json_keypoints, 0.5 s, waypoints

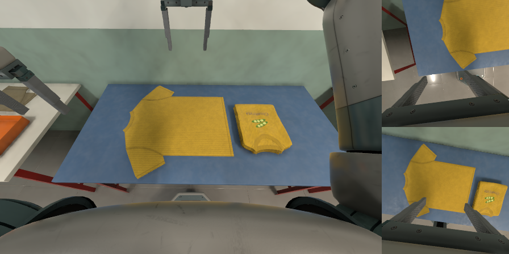R 658 15 481, 0 0 -100, 0 -100 0, 122. L 381 445 427, -1 0 -100, 0 -100 0, 117. Base. Head 0 56. Camera 126 3 714, 56 0 -83, 0 -100 0
{"right": {"points": [658.0, 16.0, 601.1, 658.2, 86.6, 480.8, 658.0, -55.6, 481.3]}, "left": {"points": [382.1, 445.5, 547.3, 381.3, 376.6, 427.5, 381.2, 513.8, 427.2]}, "base": [0.0, 0.0, 0.000], "head": [0.001, 0.978]}

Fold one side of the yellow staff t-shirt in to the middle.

{"right": {"points": [621.0, -20.4, 557.4, 620.8, 45.5, 437.3, 620.7, -86.7, 437.5]}, "left": {"points": [399.9, 433.7, 494.3, 399.7, 369.5, 374.4, 399.6, 497.8, 374.3]}, "base": [-0.5, 0.6, 0.000], "head": [0.003, 0.978]}
